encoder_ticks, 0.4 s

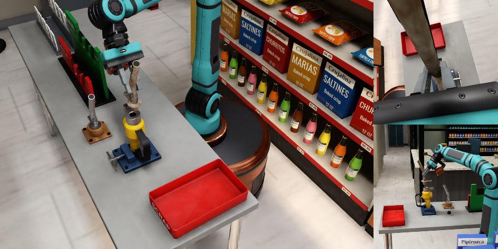R joints -43 -8 95 34 77 110, 393 478 1124, -19 58 -80, 94 34 2, 20. Camera 415 1374 1789, -14 -72 -68, -98 20 -1
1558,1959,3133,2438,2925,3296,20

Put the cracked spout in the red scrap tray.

1406,1984,3089,2260,2869,3254,0
